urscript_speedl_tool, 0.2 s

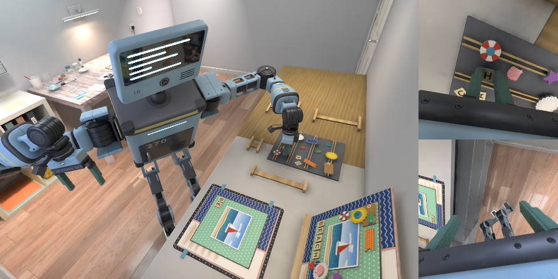R -453 573 504, 21 97 -13, -98 22 4, 110. L 322 786 841, 0 100 0, 36 0 93, 22. Base. Camera 819, -4 63 77, 100 7 0

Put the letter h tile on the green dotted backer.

speedl(in_tool([0.000, 0.000, 0.000, 0.00, 0.00, 0.00]), a=5) # right
rq_move(0) # right
speedl(in_tool([0.038, -0.076, -0.115, 0.00, 0.00, -0.52]), a=5) # left
rq_move(219) # left
set_base([0.000, 0.000, 0.00])
